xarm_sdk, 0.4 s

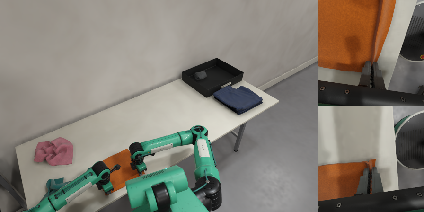R 490 -124 866, 0 0 -100, -100 1 0, 5. L 487 83 866, 0 0 -100, -100 0 0, 4. Base. Camera -223 166 2039, 64 -40 -65, -55 -83 -3
right.set_servo_cartesian([489.8, -124.4, 865.6, 179.7, 0.1, -90.5])
right.set_gripper_position(38)
left.set_servo_cartesian([486.9, 82.6, 865.7, -179.9, 0.0, -90.0])
left.set_gripper_position(32)
base.move(0.0, 0.0, 0.0)

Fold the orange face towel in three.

right.set_servo_cartesian([493.8, -124.7, 871.6, 177.2, -0.1, -90.5])
right.set_gripper_position(48)
left.set_servo_cartesian([489.8, 82.7, 870.8, -182.2, 0.2, -90.0])
left.set_gripper_position(0)
